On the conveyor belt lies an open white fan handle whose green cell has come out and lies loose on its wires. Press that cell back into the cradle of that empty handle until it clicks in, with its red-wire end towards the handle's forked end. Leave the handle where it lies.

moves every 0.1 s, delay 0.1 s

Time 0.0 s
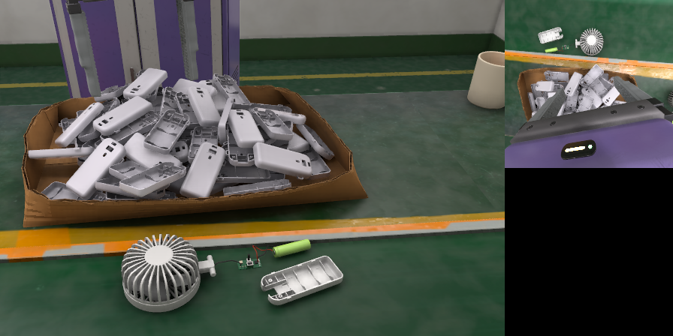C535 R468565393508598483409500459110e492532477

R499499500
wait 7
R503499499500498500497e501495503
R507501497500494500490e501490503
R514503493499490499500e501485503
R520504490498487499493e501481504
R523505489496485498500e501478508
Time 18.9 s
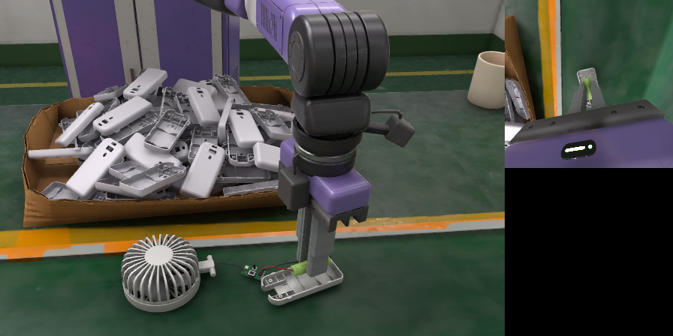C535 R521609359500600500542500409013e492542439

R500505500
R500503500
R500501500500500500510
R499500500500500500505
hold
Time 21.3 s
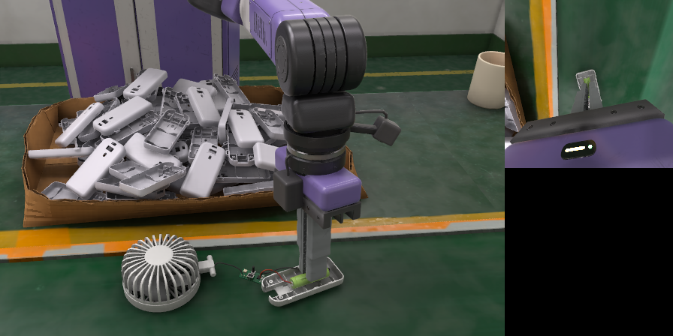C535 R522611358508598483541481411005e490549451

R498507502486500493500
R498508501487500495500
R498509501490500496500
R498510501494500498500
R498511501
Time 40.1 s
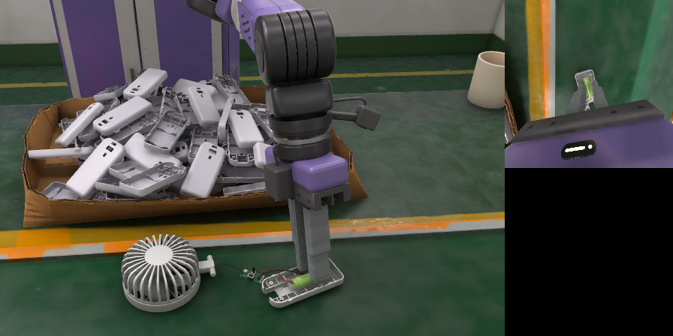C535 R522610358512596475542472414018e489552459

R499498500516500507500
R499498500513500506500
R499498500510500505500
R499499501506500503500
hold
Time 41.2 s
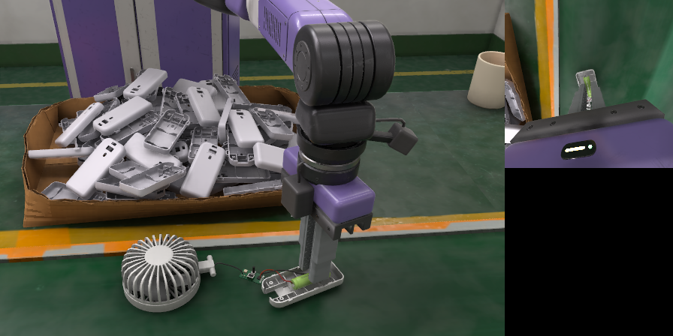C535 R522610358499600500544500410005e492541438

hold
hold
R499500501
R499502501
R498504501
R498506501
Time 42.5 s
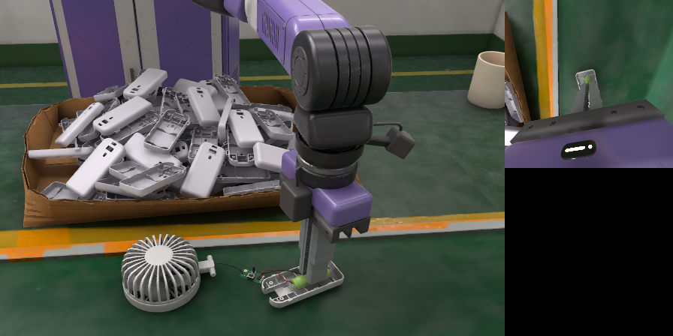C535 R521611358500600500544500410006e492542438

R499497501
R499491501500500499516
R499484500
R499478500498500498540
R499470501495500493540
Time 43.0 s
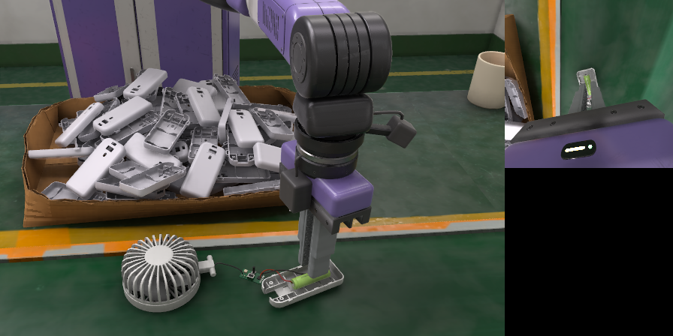C535 R521607358501600500544499410022e493540438

R498464502492500489540
R496462502490500489540
R495464503491500489538
R495471504493500490500
R495478504494500493500
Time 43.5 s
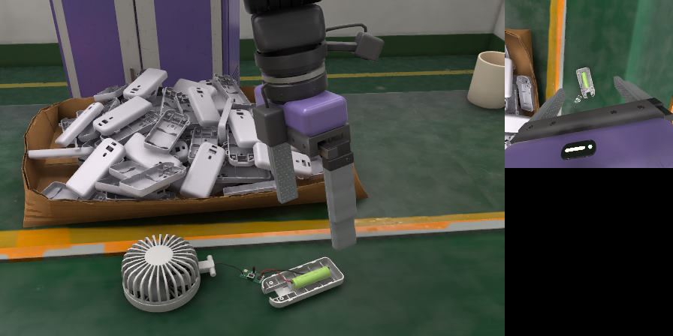C535 R520588359521597484542477412110e495536452

R496485504496500496500
R497490502498500497500
R498495501
hold
hold
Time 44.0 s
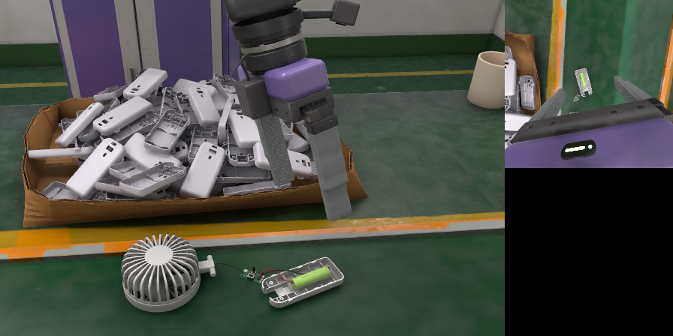C535 R518583360527594479540470414110e495535458

hold
hold
hold
hold
hold
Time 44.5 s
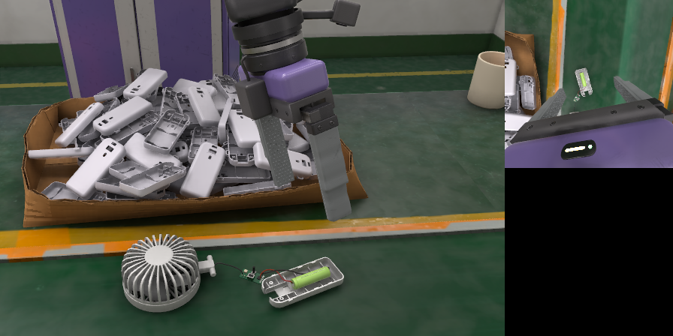C535 R518583360527594480540470414110e495535458

hold
hold
hold
hold
hold
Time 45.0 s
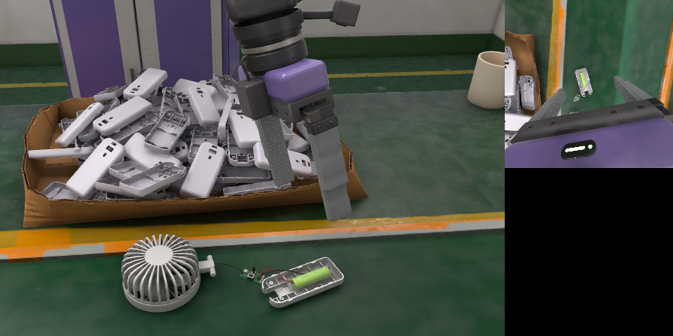C535 R518583360527594480540470414110e495535458

done
